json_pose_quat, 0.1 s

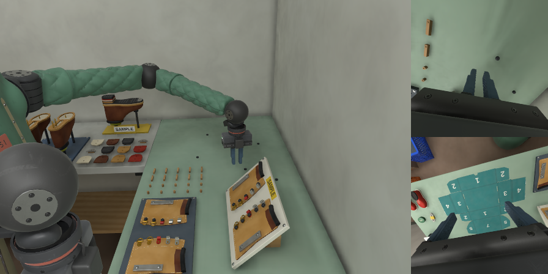R 548 -540 323, 0 0 -100, 0 100 0, 110. L 819 309 67, 0 0 -100, 99 17 0, 16. Base. Camera 734 -809 707, -3 90 -43, 100 1 -4
{"right": {"position": [0.548, -0.540, 0.323], "rotation": [0.001, 0.000, -1.000, -0.001], "gripper": 0.110}, "left": {"position": [0.819, 0.309, 0.067], "rotation": [0.000, -0.646, -0.763, 0.000], "gripper": 0.016}, "base": [0.000, 0.000, 0.000]}

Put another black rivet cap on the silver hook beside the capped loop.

{"left": {"position": [0.847, 0.340, 0.057], "rotation": [0.000, -0.644, -0.765, -0.003]}}
